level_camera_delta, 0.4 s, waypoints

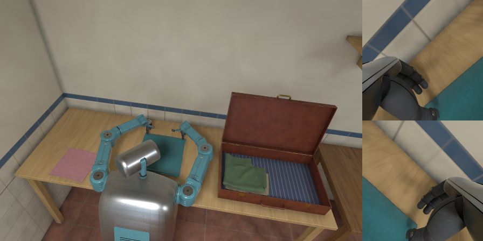R 89 1308 1279, 0 100 -2, 15 2 99, 41, tips 15 19 124, 21 75 125, 4 75 125. L -190 1309 1324, 0 100 -2, -16 -2 -99, 40, tips 15 -19 124, 21 -74 126, 4 -74 125. Base. Camera 1362, 4 67 74, 100 -5 0

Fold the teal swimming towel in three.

R496534502497499501501t500500500i500500500m500501500 L496534503497499500499t500500500i500500500m500500500 B500500500
